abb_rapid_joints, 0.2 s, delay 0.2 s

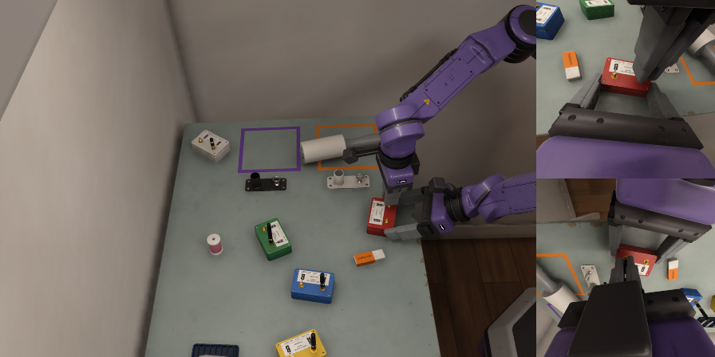R joints 112 14 66 68 86 99 5, 586 -65 861, 0 0 -100, -21 98 0, 8. L joints 135 -12 37 106 -120 -51 -29, 576 -42 822, 85 -15 -51, -17 -98 -1, 79. Torso joints 588. Base. Camera 703 692 1815, 12 -64 -76, -99 -8 -8
T_ROB_R: MoveAbsJ [112.1,14.4,66.2,68.0,86.2,99.2,4.7], vmax, fine, tool0;
T_ROB_R: g_MoveTo 7.5;
T_ROB_L: MoveAbsJ [135.2,-11.5,37.1,105.9,-119.9,-51.1,-28.6], vmax, fine, tool0;
T_ROB_L: g_MoveTo 79.5;
Set_torso [588.1];
Set_base [0.0,0.0,0.0];

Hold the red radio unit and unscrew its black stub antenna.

T_ROB_R: MoveAbsJ [112.5,14.3,65.6,68.1,86.9,98.8,-53.6], vmax, fine, tool0;
T_ROB_R: g_MoveTo 0.0;
T_ROB_L: MoveAbsJ [135.2,-11.5,37.2,106.0,-120.1,-51.2,-28.5], vmax, fine, tool0;
T_ROB_L: g_MoveTo 69.5;
